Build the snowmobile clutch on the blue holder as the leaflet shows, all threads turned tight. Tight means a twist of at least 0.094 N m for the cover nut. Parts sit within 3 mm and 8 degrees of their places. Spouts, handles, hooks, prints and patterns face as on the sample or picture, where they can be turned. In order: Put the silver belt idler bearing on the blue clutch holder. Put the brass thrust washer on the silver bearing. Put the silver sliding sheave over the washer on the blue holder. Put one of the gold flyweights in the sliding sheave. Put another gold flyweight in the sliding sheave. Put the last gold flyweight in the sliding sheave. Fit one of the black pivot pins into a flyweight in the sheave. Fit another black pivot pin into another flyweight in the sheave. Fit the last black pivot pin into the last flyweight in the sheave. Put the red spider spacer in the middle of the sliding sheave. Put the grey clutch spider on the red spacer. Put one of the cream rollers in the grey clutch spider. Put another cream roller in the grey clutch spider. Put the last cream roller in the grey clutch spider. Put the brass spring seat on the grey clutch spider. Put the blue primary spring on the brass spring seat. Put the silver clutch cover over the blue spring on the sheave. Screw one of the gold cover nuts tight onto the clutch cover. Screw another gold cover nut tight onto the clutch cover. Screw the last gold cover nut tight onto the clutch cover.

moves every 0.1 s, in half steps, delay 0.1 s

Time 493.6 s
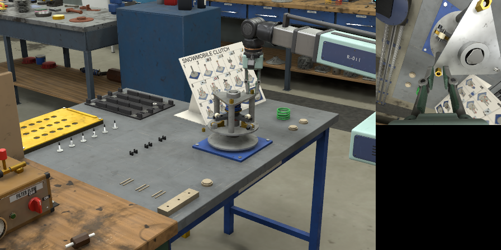C522 R561652710500600500400500504020e579597692

R500500500500336500500
R500500500500336500500
R500500500500338500500
R500500500502338499500
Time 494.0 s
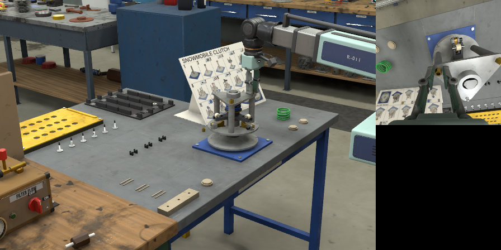C522 R561652710500600500433500426020e579597692

R500500500502338499500
R500500500500338500500
R500500500500338500500
R500500500500338500500
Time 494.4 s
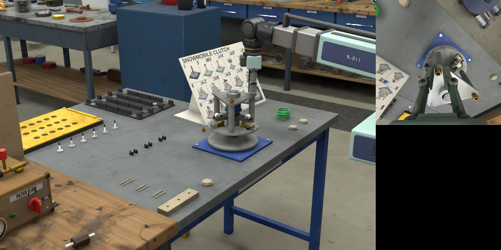C522 R561652710500600500514500401020e579597692

R500500500500338500500
R500500500500336500500
R500500500500344500500
R500502500500386500500
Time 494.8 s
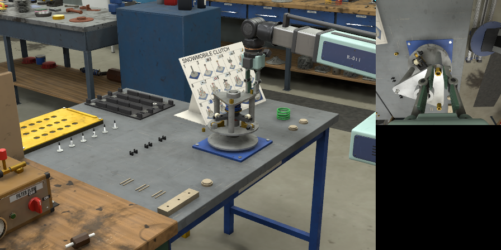C522 R561652710500600500585500447020e579597692

R500500500500434500500
hold
R500500500
hold
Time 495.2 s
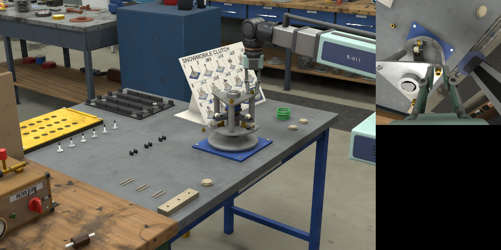C522 R561652710500600500600500494020e579597693

hold
R500500500500500500480
hold
hold
